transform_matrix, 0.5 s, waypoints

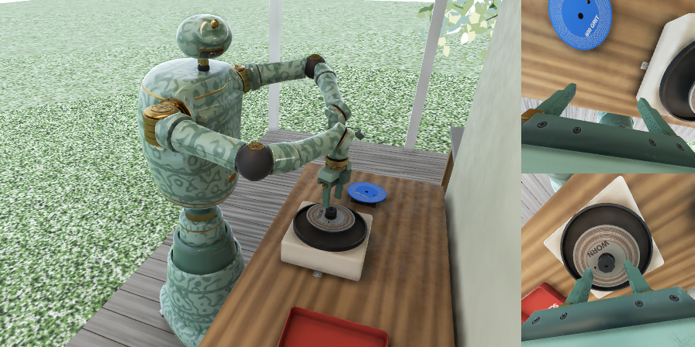R 527 -61 191, 0 1 -100, 36 93 0, 56. L 476 181 174, 0 0 -100, 0 -100 0, 110. Base. Camera 682 -1038 837, -33 80 -50, 93 37 0
right matrix: -0.932 0.363 -0.002 0.527 0.363 0.932 0.005 -0.061 0.004 0.004 -1.000 0.191; gripper: 0.056
left matrix: 1.000 0.001 0.001 0.476 0.001 -1.000 0.001 0.181 0.001 -0.001 -1.000 0.174; gripper: 0.110
base: 0.000 0.000 0.000

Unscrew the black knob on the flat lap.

right matrix: -0.928 0.371 -0.002 0.527 0.371 0.928 0.005 -0.067 0.004 0.004 -1.000 0.151
left matrix: 1.000 0.001 0.000 0.477 0.001 -1.000 0.001 0.181 0.000 -0.001 -1.000 0.174
